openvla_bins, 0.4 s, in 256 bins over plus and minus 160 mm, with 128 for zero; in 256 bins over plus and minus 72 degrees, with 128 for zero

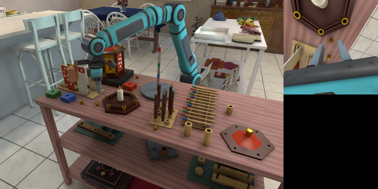R -213 -27 974, 1 86 51, 14 51 -85, 36. Camera 1336, 0 -86 -51

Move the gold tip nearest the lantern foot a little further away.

119 151 140 128 124 126 84
